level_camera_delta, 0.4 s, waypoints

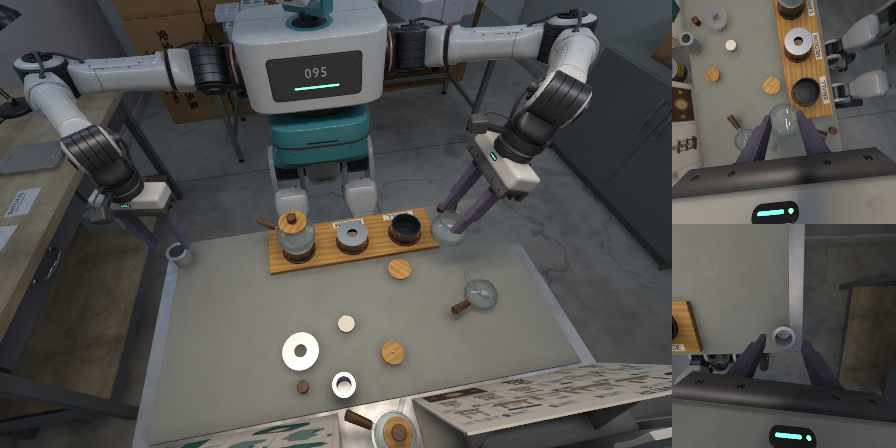R -397 556 388, 0 100 0, -100 0 1, 66. L 215 496 392, -33 94 -5, -14 0 99, 47. Base. Camera 648, -4 79 61, 100 4 0

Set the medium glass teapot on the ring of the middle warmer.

R500501500500500500500 L442495508500449501496 B500500500
